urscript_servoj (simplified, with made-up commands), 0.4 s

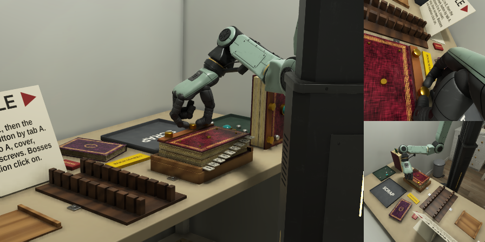R joints -24 7 96 37 -97 -78, 418 286 91, 0 0 -100, -31 95 0, 8, tips 22 36 129, 24 74 131, 8 53 90, -13 49 80. Torso joints 764. Base. Camera -1185 340 535, 97 -2 -26, -1 -100 1
servoj([-0.4152, 0.1270, 1.6726, 0.6501, -1.6884, -1.3541])
rq_move(237)
set_thumb([0.022, 0.036, 0.129])
set_index([0.024, 0.074, 0.131])
set_middle([0.008, 0.053, 0.090])
set_ring([-0.013, 0.049, 0.080])
set_torso([0.764])
set_base([0.000, 0.000, 0.0000])

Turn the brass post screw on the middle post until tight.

servoj([-0.4331, 0.0037, 1.8188, 0.5483, -1.4702, -0.9916])
rq_move(255)
set_thumb([0.023, 0.045, 0.125])
set_index([0.025, 0.065, 0.127])
set_middle([0.008, 0.052, 0.083])
set_ring([-0.013, 0.049, 0.073])
set_base([0.000, 0.000, 0.0001])
